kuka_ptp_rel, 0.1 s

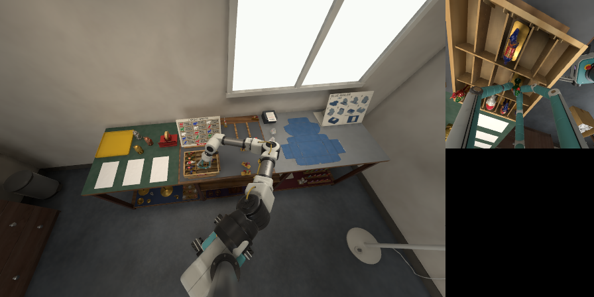R joints 49 68 -65 96 -94 61 64, 513 -278 64, 17 31 -94, -74 66 8, 12, tips 0 -23 202, 6 3 199, -7 4 200. Torso joints 389. Base. Head -44 58. Camera 42 -59 1140, 38 -36 -85, -69 -72 0

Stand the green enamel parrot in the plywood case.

PTP_REL {A1 0.20, A2 0.15, A3 0.12, A4 0.28, A5 0.07, A6 0.30, A7 0.18}
GRIP(15.5)
SET_thumb({thumb_x 0.0, thumb_y -2.0, thumb_z 0.2})
SET_index({index_x 1.0, index_y -0.1, index_z 0.0})
SET_middle({middle_x -1.1, middle_y 0.0, middle_z 0.0})
